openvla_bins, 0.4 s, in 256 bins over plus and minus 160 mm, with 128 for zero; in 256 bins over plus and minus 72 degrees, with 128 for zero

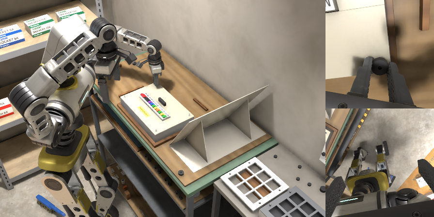R -165 -67 1226, 3 75 66, -19 65 -74, 110. L -36 -140 1973, 3 75 66, -21 -64 74, 23. Base. Camera 1281, -3 -75 -66

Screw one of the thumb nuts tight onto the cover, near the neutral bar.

128 128 128 128 128 128 255 128 128 128 127 116 118 89 128 128 128
